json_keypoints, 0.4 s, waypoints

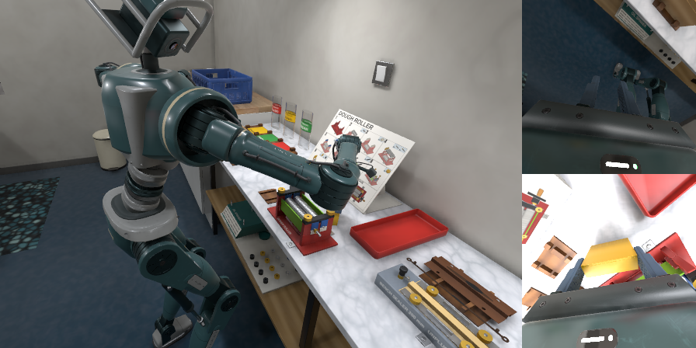R 481 -336 71, 1 1 -100, -72 -69 -2, 85. L 272 350 175, 1 0 -100, 13 -99 0, 34. Base. Camera -242 -773 597, 57 67 -48, 77 -63 4
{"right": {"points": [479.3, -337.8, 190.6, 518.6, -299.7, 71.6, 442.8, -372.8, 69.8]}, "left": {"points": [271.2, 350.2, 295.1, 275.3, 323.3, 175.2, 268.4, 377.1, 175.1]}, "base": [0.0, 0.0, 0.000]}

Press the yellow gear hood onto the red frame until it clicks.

{"right": {"points": [480.0, -337.3, 208.9, 514.9, -303.1, 89.4, 446.3, -369.3, 88.4]}, "left": {"points": [271.4, 349.8, 295.3, 275.3, 323.0, 175.3, 268.2, 376.8, 175.3]}}
